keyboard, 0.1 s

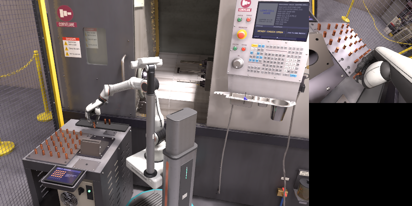R -468 901 1677, 2 100 2, -99 2 -12, 4, tips 21 54 176, 34 80 178, 9 81 177, -15 61 80, -31 59 72. Base. Camera 1863, 0 40 92, 100 -1 0

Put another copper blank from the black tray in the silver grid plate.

> a13 s18 q2 l1 x4
